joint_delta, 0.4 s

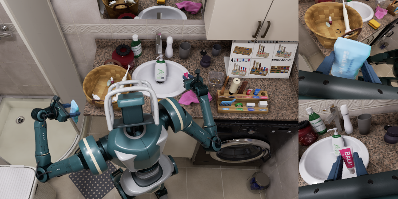R joints -41 25 65 139 -117 59 -4, 306 -497 1030, 87 -17 -47, -19 -98 -1, 27. L joints 28 48 -2 119 -78 93 -34, 397 200 1086, 14 -77 -62, -98 -18 0, 61. Torso joints 416. Base. Camera -460 182 2327, 48 -25 -84, -49 -87 -2

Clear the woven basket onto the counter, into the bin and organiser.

R419366650477682475333496 L498500500500499499499498 T501 B500500500
